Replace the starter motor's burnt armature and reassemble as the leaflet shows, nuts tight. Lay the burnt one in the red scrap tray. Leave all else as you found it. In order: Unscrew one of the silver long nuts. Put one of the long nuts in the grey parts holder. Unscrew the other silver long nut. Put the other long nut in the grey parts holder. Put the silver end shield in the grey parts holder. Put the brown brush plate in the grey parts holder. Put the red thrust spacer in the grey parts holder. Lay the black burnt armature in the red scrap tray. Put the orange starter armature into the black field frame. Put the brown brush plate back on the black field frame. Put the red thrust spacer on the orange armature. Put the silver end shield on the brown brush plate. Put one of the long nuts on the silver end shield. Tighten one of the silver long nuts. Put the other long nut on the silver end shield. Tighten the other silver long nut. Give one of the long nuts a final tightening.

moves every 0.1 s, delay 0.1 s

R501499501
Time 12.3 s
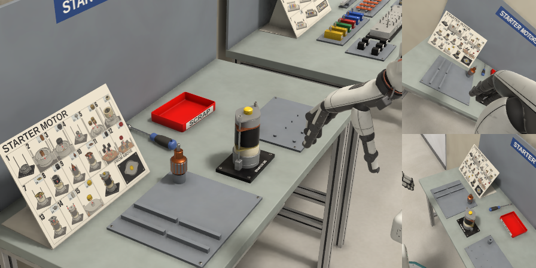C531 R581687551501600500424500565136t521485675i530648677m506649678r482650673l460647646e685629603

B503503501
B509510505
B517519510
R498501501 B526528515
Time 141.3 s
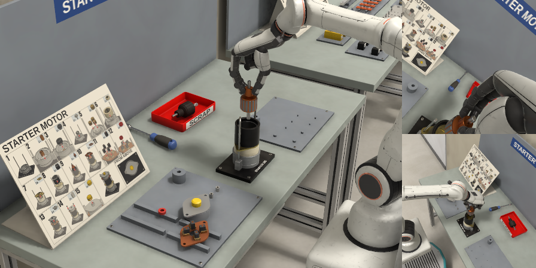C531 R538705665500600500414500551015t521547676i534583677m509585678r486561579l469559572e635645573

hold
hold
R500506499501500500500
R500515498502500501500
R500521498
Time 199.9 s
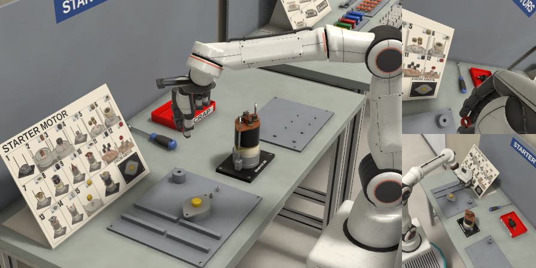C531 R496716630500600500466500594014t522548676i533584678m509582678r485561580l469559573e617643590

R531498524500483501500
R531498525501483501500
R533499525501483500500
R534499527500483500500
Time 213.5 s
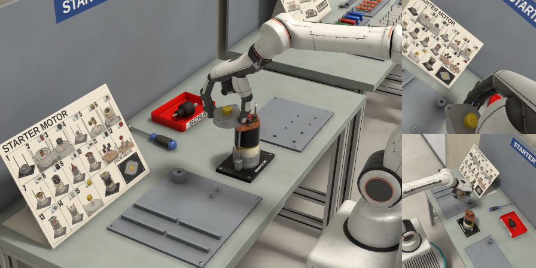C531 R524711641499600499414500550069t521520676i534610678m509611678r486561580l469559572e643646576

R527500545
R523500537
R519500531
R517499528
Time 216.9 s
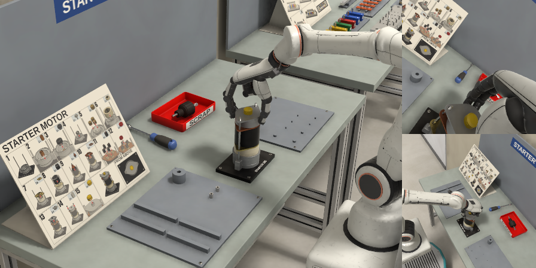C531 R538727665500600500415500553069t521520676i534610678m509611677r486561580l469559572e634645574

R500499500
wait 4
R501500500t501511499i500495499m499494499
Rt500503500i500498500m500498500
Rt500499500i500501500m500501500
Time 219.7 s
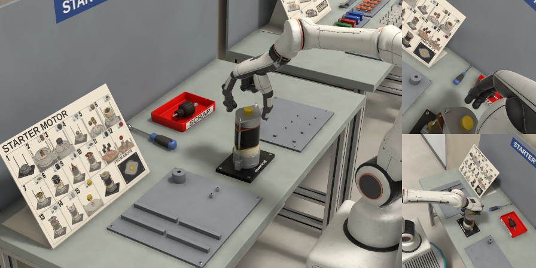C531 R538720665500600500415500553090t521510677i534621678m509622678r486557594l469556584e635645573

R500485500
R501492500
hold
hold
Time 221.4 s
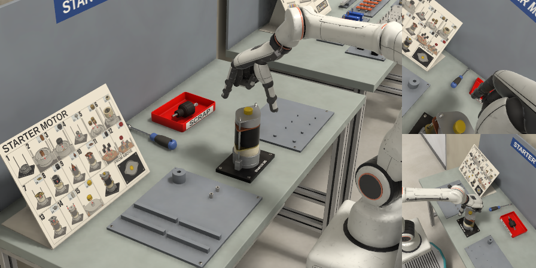C531 R538714665500600500415500553096t522486676i522644678m509562606r486557594l469556584e635645573

R496486493i500492500
R491493482t500512500i500493499
R487498474t500512500i500493499
R486500472t500515500i500490499
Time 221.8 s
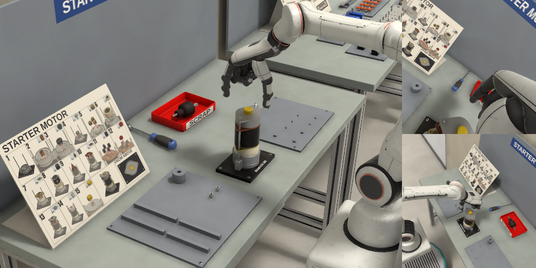C531 R535710658500600500415500553069t521506676i521630678m509562606r486557594l469556584e638646572

R483501468t500513500i500490500
R479502460t500511500i500488500
R477509456499499501500t500510500i500487500
R479521459t500509500i500488500
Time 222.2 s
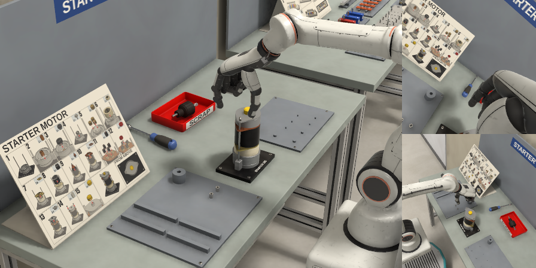C531 R526712642501600501415500553046t521521676i521615678m509562606r486557594l469556584e645647575

R482535466t500508500i500488500
R487544476t500508500i500488500
R492551484499499501500t500509500i500488500
R496553490t500509500i500488500
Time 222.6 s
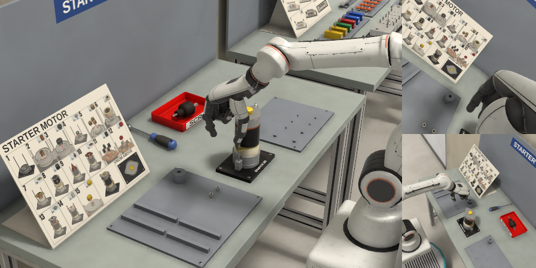C531 R520730630501600501414500552028t521532676i522601678m509562606r486557594l469556584e644646580

R498554494t500510500i500488500
R500551498t500510500i500489500
R501543500t500509500i500494500
R502533501t501500500i500497499
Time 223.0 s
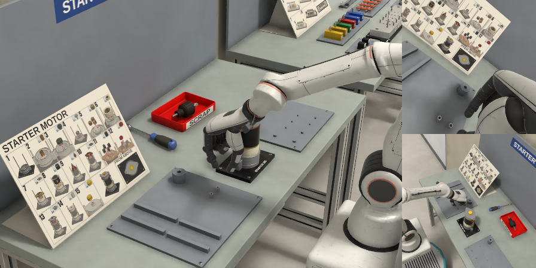C531 R519750628501600500414501552012t521542677i522589678m509562606r486557594l469556584e639645583

R502519501500500501500t501504499i501492498m500500498r500500498l501500498
R501508501t500499500i500499500m500500499r499500500l501500500
Rt500506499i500496499m500500499r500500499l501500499
Rt500510498i501493498m500500496r500500496l500500497
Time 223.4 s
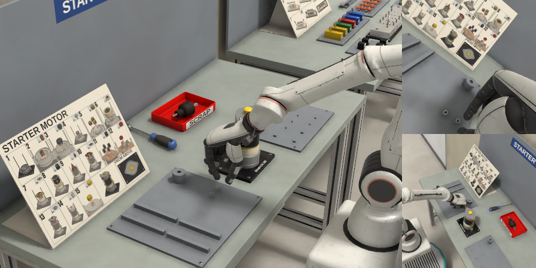C531 R519757628500600500414500551006t522545676i522584678m509562604r486557593l470556584e635644584

Rt500499500i500501500m500500501r500500501l500500501
Rt500502500i500498500m500499500r500501500l500500501
Rt500495502i499507502m500500503r500500503
R501500501l500500501
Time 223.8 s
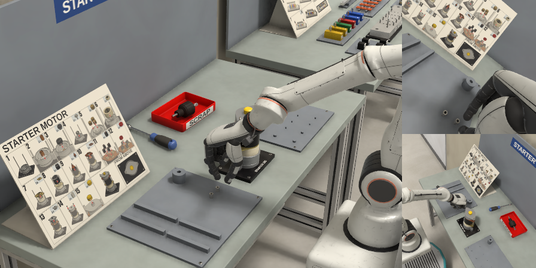C531 R519757628500600500414500551002t522549676i523582677m509561604r486557593l470556584e635644584

hold
hold
R500500501
R495506500
R491514499
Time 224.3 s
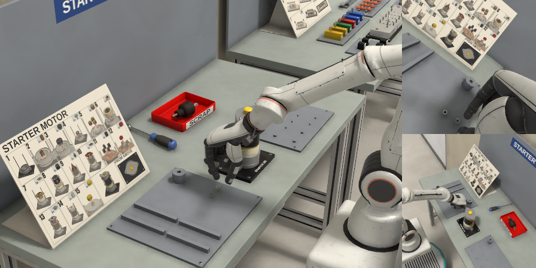C531 R519757629500600500414500552006t522546677i522585678m509562605r486557594l469556585e633643585

R492518499
R496517500
R499510500
hold
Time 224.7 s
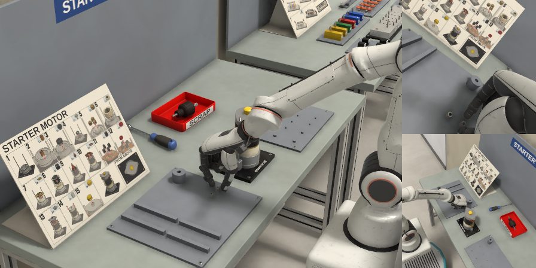C531 R516765628501600500414501551006t522546677i522585678m509562605r486557594l469556585e627643587

R501500501
hold
Rt500505499i500498500
Rt499507499i500496500
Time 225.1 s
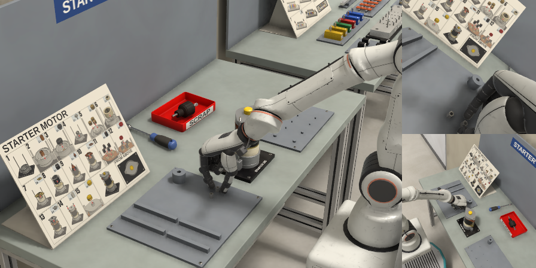C531 R516765628500600500414500551006t522547677i522585678m509562605r486557594l469556585e627643587

Rt499506500i500496500
Rt499504500i500495500
Rt500503500i500495500
Rt501500500i500499500
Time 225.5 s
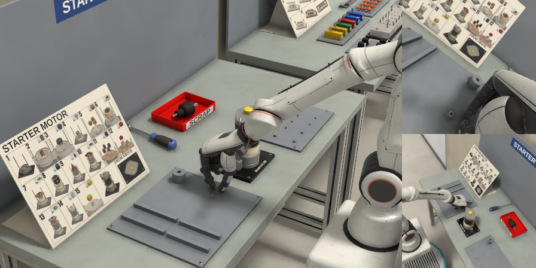C531 R515765628500600500414500552000t521552677i522581679m509562605r486557594l469556585e627643587

Rt501505498i501496498m500500499r500500499l501500499
Rt501510497i501491497m500500495r500500496l501500496
Rt501513496i502488496
Rm500500495r500500496l501501496
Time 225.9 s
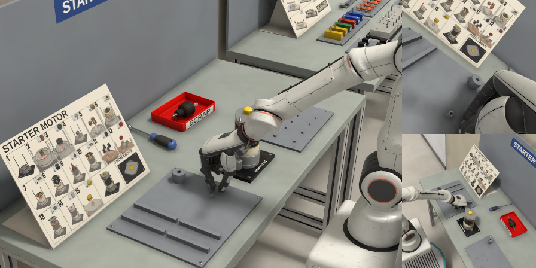C531 R516765628500600500414500552000t521554676i523580678m509562601r486557591l470556581e627643587

R501498500i502488496m500500496r500500496l501501496
R500490500m500500496r500500496
R500479500m500500496r500501496l500501497
R500466501m500500496r500501496l500501497
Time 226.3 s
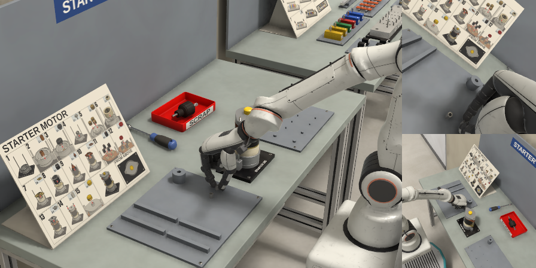C531 R515760628500600500414500552000t521554676i523580678m509562597r486557586l470557577e630643586

R501457501m500500496r500501496l500501497
R500452501m500500496r500501496l500501497
R501450501m500500496l500501497
R502450503m500501496r499502498
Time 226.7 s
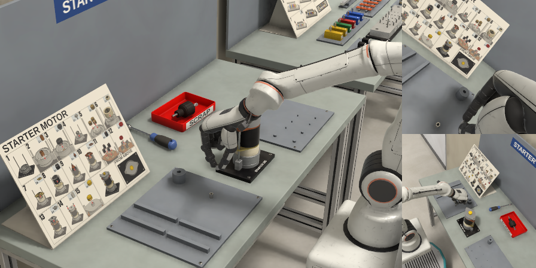C531 R516740629499600500414499552000t521554676i523580678m509563592r486558581l469559573e639645583

R503450505
R505451509
R508453513r500502499
R513459521
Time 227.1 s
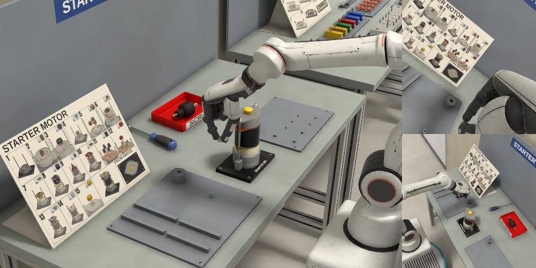C531 R518719632499600500414499551000t521554676i523580678m509564589r486560580l469559572e644646579

R518467529
R523479537
R525494540
R524506538
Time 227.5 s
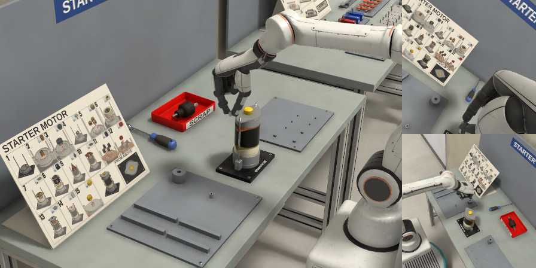C531 R527710646499600499414499551000t521554676i523580678m509564589r486561580l469559572e642646574

R519514531
R511518518
R504517506
R501510500
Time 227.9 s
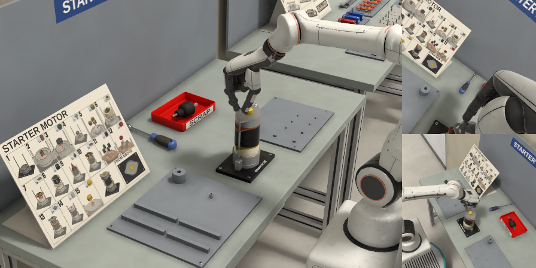C531 R532716655499600499414500551000t521554676i523580678m509564589r486561580l469559572e639646573

hold
hold
hold
hold
R500500500
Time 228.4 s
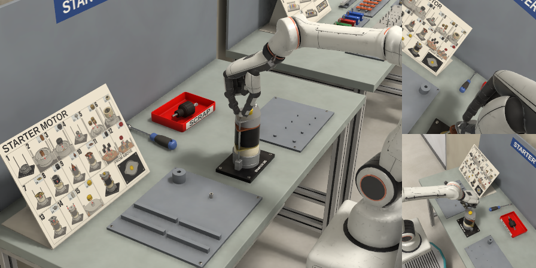C531 R532717655500600500414500551000t521554676i523580678m509564589r486561580l469559572e639646573

R500501500
R500502500
R500503500
R500503500
R500503501
